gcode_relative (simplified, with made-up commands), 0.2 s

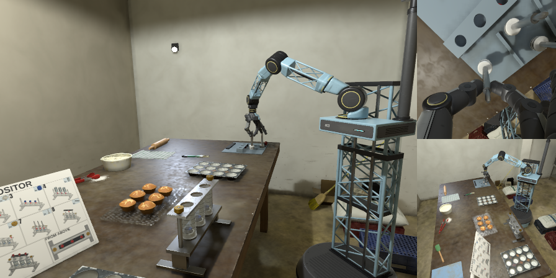R 226 -776 157, 0 0 -100, -100 -4 0, 7, tips 0 -16 175, 30 109 169, 0 14 177, -30 109 169. Base. Camera 1370 1094 566, -37 -91 -20, -92 38 -3

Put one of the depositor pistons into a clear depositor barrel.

G91 G1 X-9.1 Y10.9 Z38.5 A-0.1 B0.4 C-0.2 S0.0
M100 (index) 0.0 -6.2 3.2
M100 (ring) 0.0 -5.7 3.2
